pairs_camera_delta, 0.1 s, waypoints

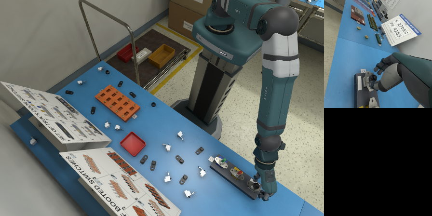R 385 311 751, -2 53 85, 16 84 -52, 30, tips 15 24 125, 24 69 125, 6 69 126. Base. Camera 870, 2 -53 -85

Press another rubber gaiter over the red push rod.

position x=-1 y=-11 z=-15 rotation rx=+0.0 ry=+0.0 rz=-0.1 grip=-1 thumb thumb_x=+0 thumb_y=+1 thumb_z=+0 index index_x=+1 index_y=+1 index_z=+0 middle middle_x=+0 middle_y=+0 middle_z=+0 | base forward=+0 left=+0 turn_left=+0.0
